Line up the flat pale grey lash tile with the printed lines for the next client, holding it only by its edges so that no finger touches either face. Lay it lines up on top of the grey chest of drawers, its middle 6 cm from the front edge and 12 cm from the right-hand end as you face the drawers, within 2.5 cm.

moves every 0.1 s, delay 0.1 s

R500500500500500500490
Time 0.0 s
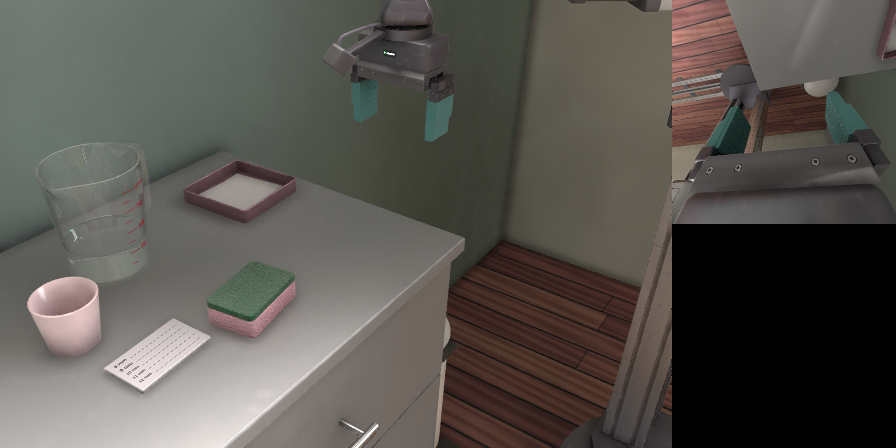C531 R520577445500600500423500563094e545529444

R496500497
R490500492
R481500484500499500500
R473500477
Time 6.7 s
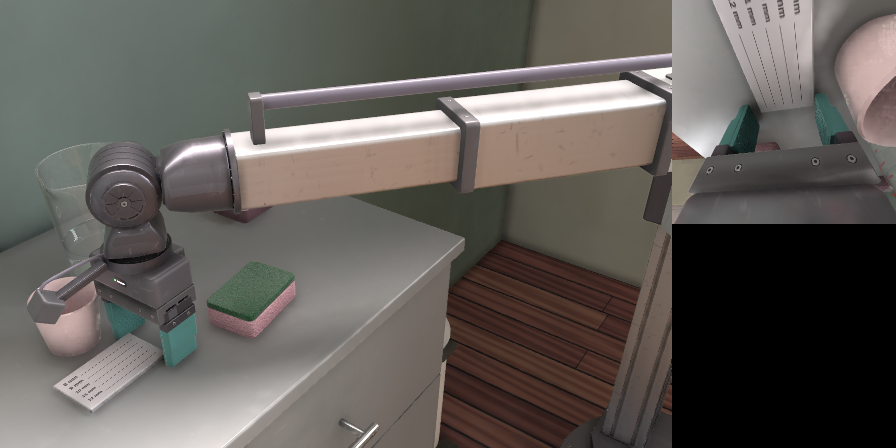C531 R448618393500600500418500557070e473569399

hold
hold
hold
R501500500500500500495
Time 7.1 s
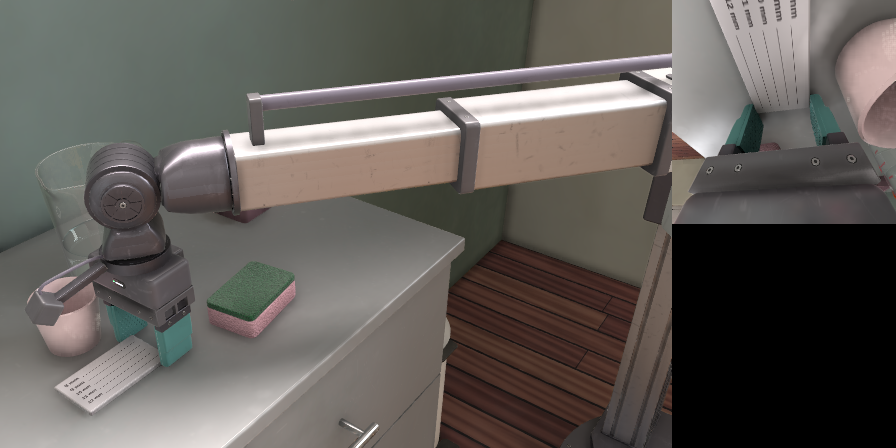C531 R448618392500600500418500557059e473569398

R504500500
R507500500
R510500499
R511500499
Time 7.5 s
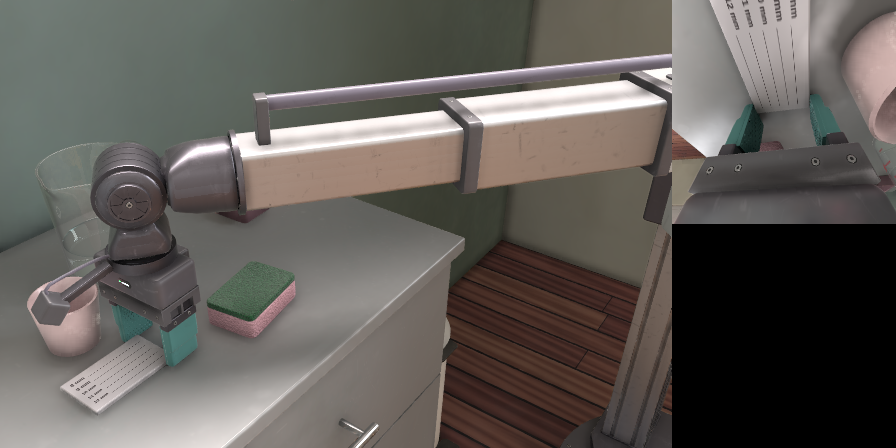C531 R451618392500600500418500557059e475569398

R509500499
R506500499500500500517
hold
hold
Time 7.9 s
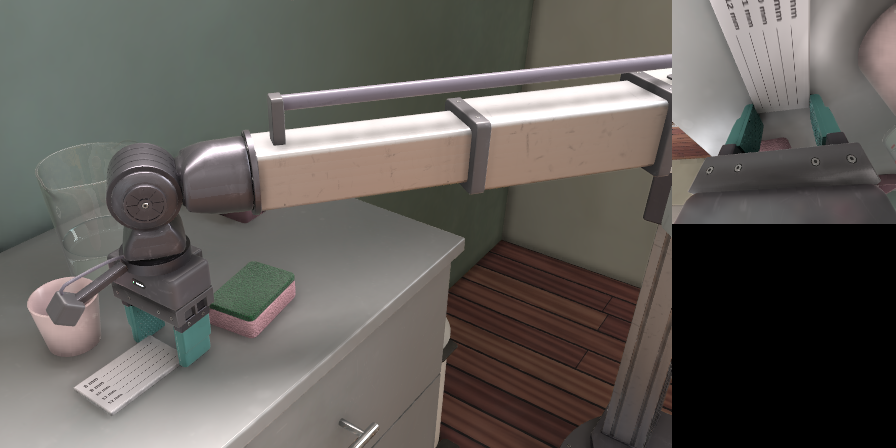C531 R454618392500600500418500557062e478569398

hold
hold
hold
R499500499
R497500495
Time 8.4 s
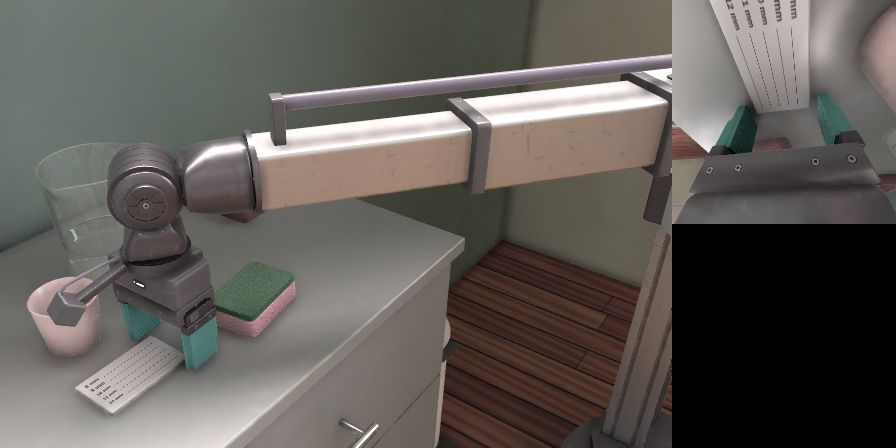C531 R453618392500600500418500557076e478569398

R493500490
R489500484
R486500480
R487500481
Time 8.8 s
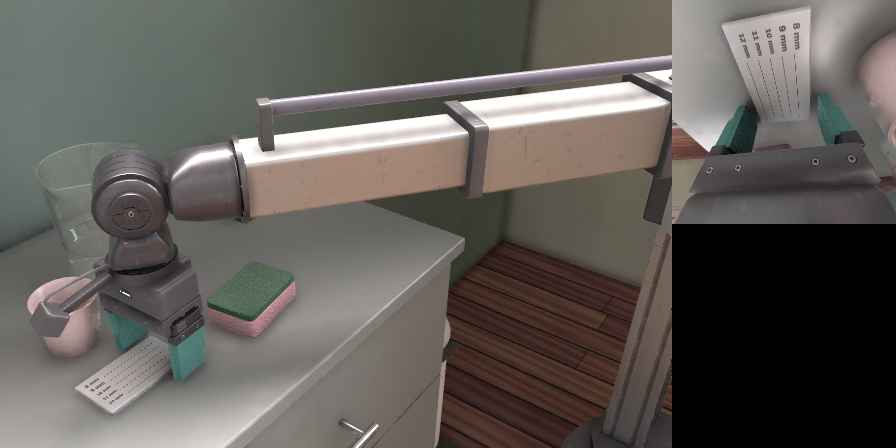C531 R450618386500600500418500557076e474569393

R490500486
R495500493
hold
hold
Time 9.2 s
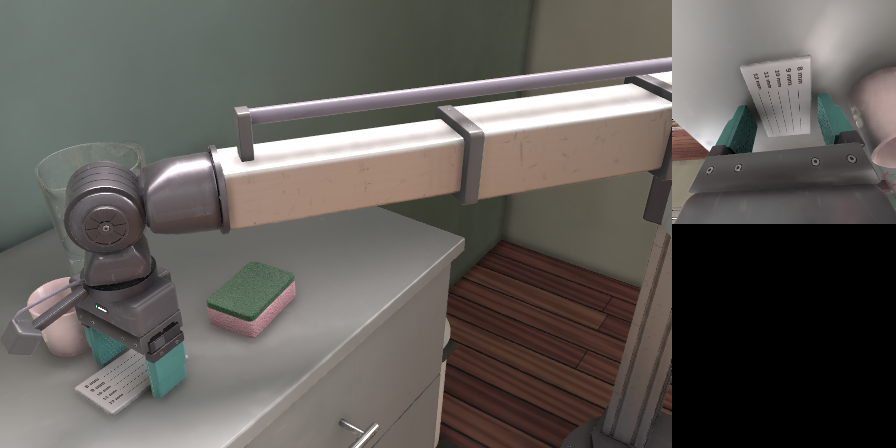C531 R447618382500600500418500557076e471569389

hold
R500500500500500500479
hold
hold
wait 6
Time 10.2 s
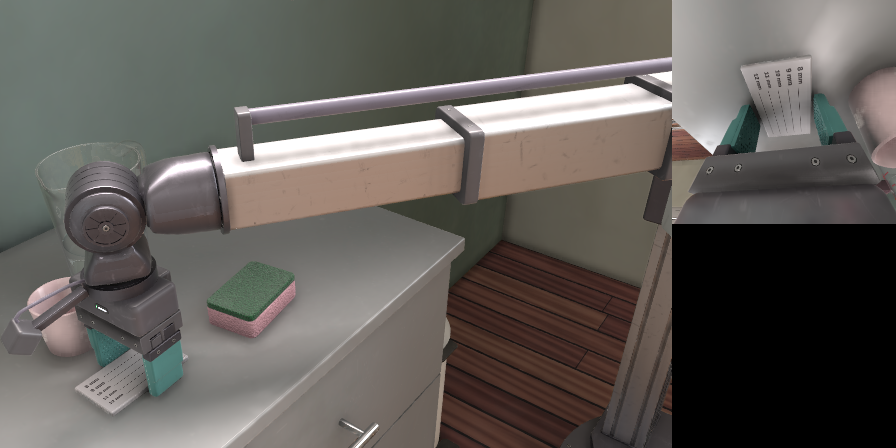C531 R447618382500600500418500557060e471569389

hold
hold
R500500500500500500495
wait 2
R500498500
R500491500e500491500
R500482500e500483500
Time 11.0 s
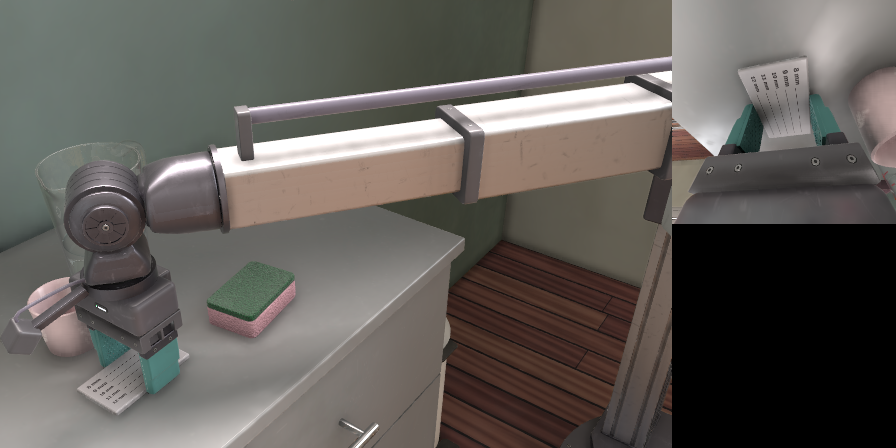C531 R447617382500600500418500557059e471568389

R500476500e500477500
R500474500e500476500
R500477500e500477500
R500484500e500484500
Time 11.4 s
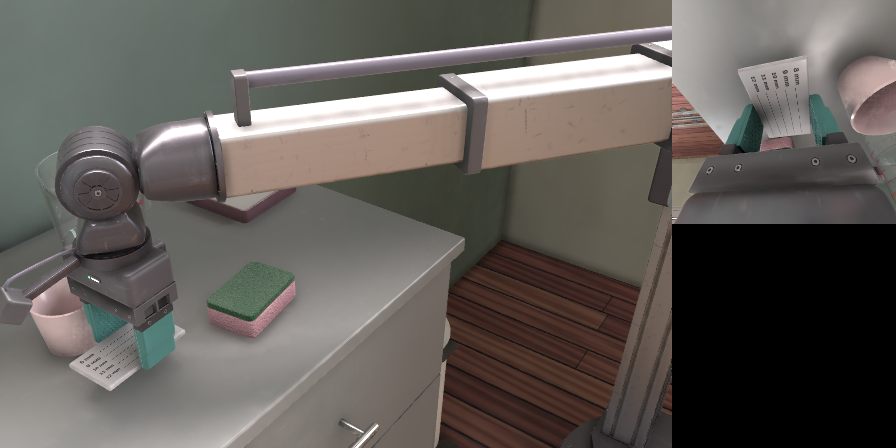C531 R447607382500600500418500557059e471558389

hold
hold
hold
R506500504
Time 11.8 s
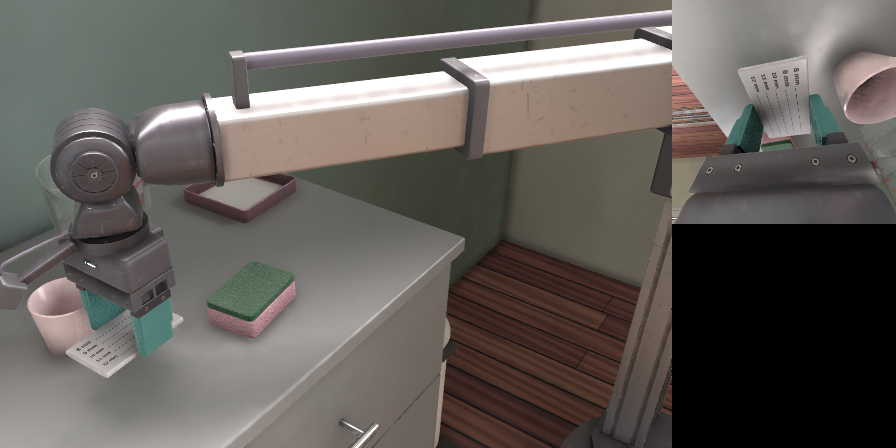C531 R447605382500600500418500557059e471557389

R513500509500501500500
R523500517
R531500523500501500500
R538500529500501500500
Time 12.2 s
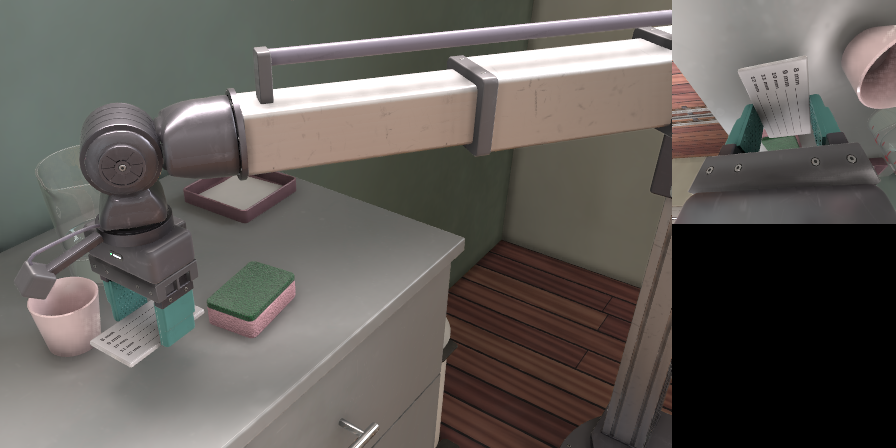C531 R455605388500600500419500558059e479557395

R543500533500502500500
R545500534
R546500534500502499500
R546500534
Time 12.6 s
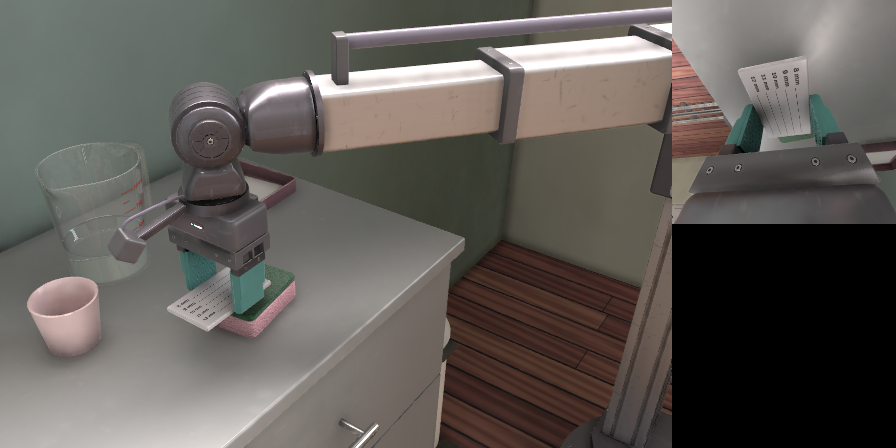C531 R473605402499600500420500560059e498557408

R546500533500502499500
R546500534
R546500534501502500500
R545500534
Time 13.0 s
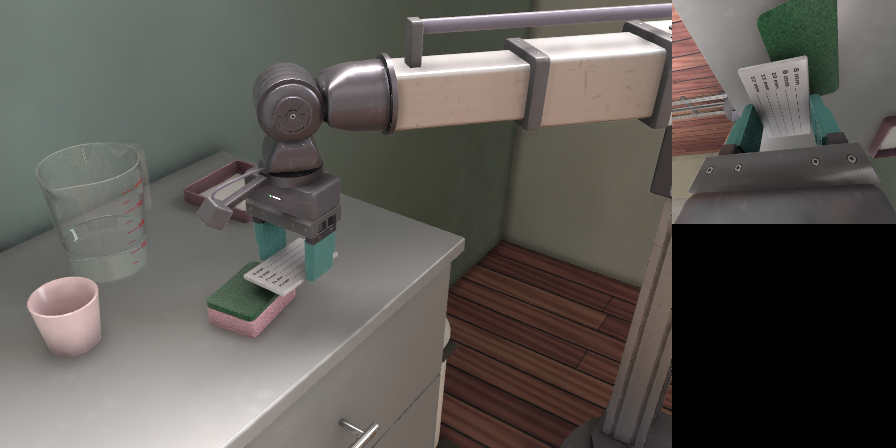C531 R492605415500600500422500562059e517557420

R544500533501502500500
R541500531
R536500526500501499500
R527500520500501499500
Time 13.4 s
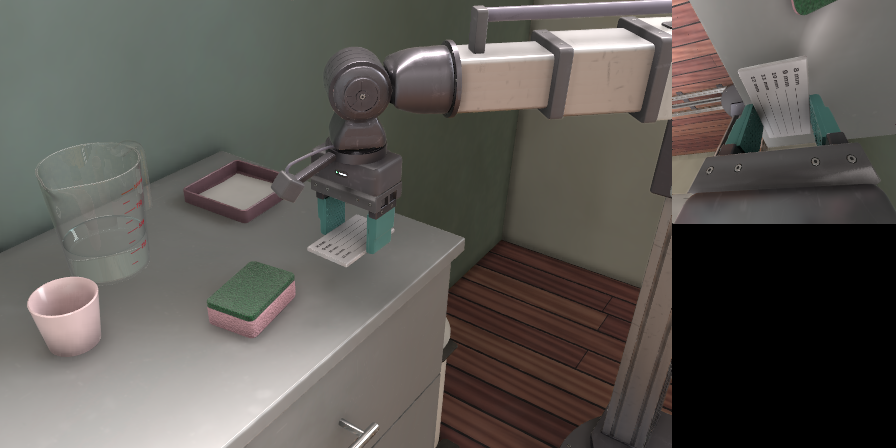C531 R508605428500600500423500563059e534557430

R518500514
R509500507
hold
hold
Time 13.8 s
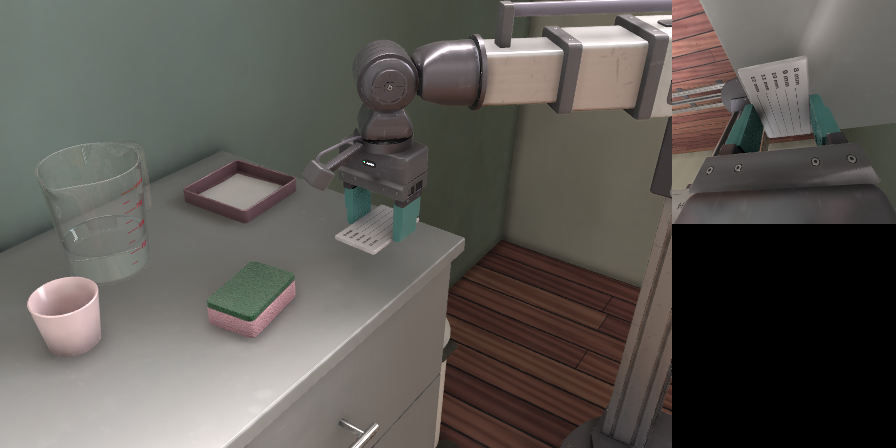C531 R513605431500600500423500564059e538557433

hold
R500502500
R500509500e501509500
R500518500e501517500
R500525500e501523500
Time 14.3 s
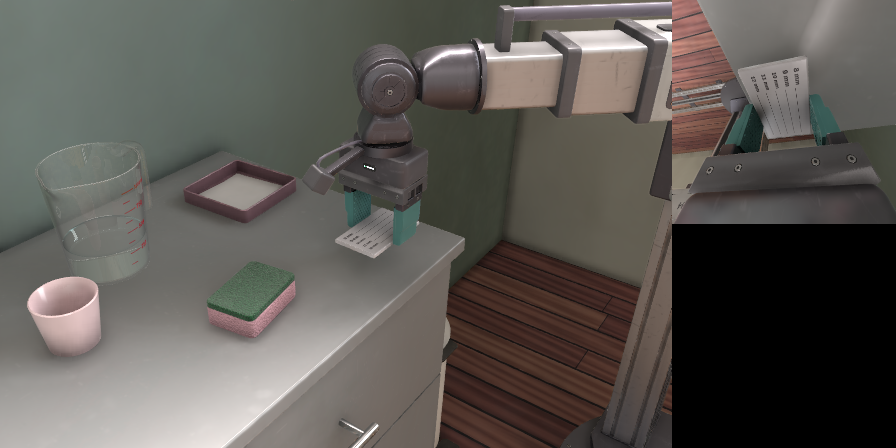C531 R513609431500600500423500564059e538560433

R500526500e501524500
R500523500e501523500
R500515500e501515500
hold
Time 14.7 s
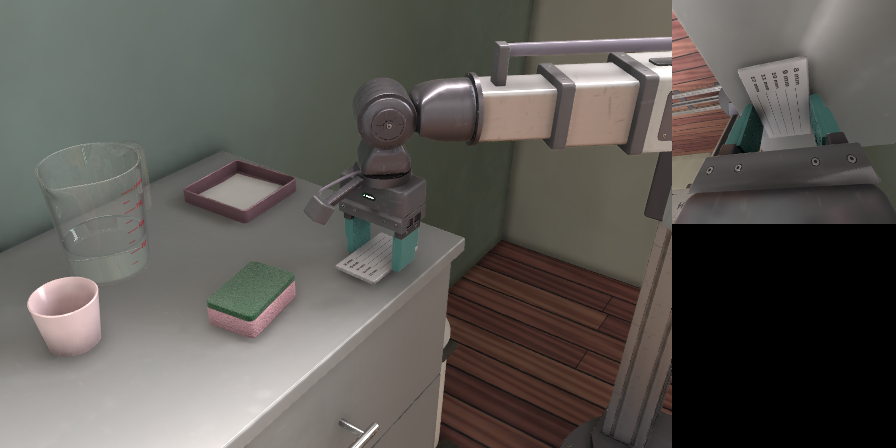C531 R513618431500600500423500564059e538569433

hold
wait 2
R500500500500500500521
hold
hold
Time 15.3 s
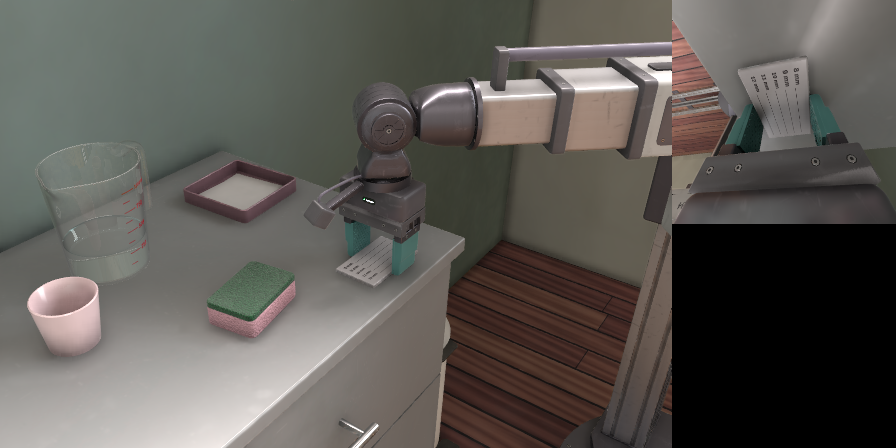C531 R513618431500600500423500564059e538569433

hold
hold
hold
hold
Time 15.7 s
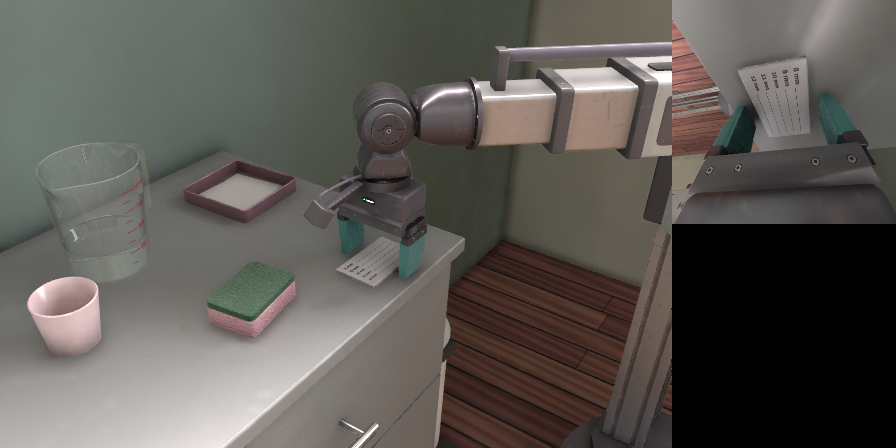C531 R513618431500600500423500564080e538569433

hold
R500499500
R500493500e501493500
R500485500e501485500
R500476500e501479500
R500470500e501476500
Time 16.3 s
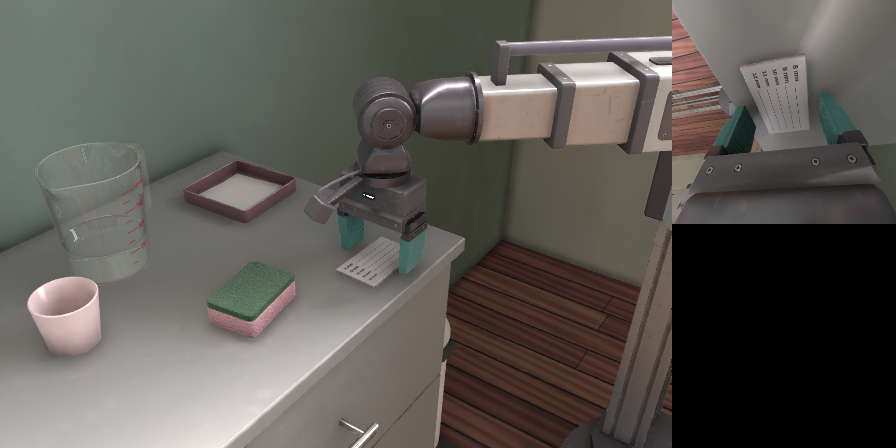C531 R513614431500600500423500564080e538564433

R500469500e501475500
R500469500e501476500
R500470500e501476500
R500470500e501476500
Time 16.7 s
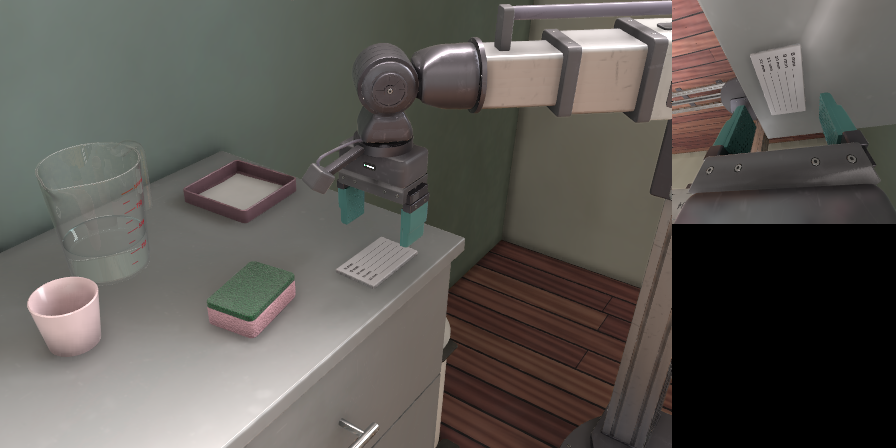C531 R513604431500600500423500564080e538554433

R500474500e501476500
R500481500e501481500
hold
hold
